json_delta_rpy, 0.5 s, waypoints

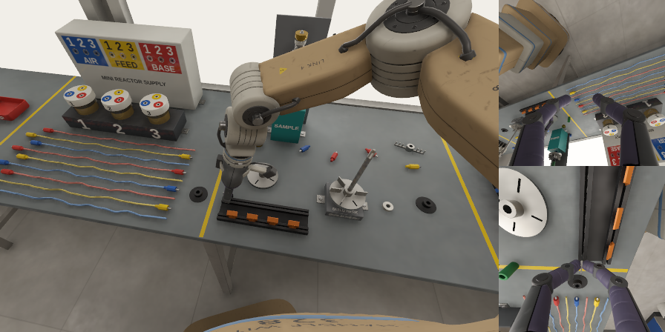R 415 -44 47, 7 17 -98, -91 41 0, 0, tips 0 -9 146, 0 7 147. L 337 310 269, 18 -18 -97, 71 70 0, 33, tips 0 25 146, 0 -25 147. Base. Head -14 52. Camera 93 -16 566, 60 -15 -79, -24 -97 0

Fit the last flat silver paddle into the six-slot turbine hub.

{"right": {"position": {"x": -70.0, "y": -21.3, "z": 37.3}, "rotation": {"roll": -0.1, "pitch": -0.1, "yaw": -23.1}, "thumb": {"thumb_x": 0.0, "thumb_y": 6.5, "thumb_z": -2.4}, "index": {"index_x": 0.0, "index_y": -8.5, "index_z": -4.2}}, "left": {"position": {"x": -0.2, "y": 0.2, "z": 0.1}, "grip": 0.27, "thumb": {"thumb_x": 0.0, "thumb_y": 0.2, "thumb_z": 0.1}, "index": {"index_x": 0.0, "index_y": -0.4, "index_z": 0.3}}, "head": {"pan": 0.0, "tilt": -0.2}}
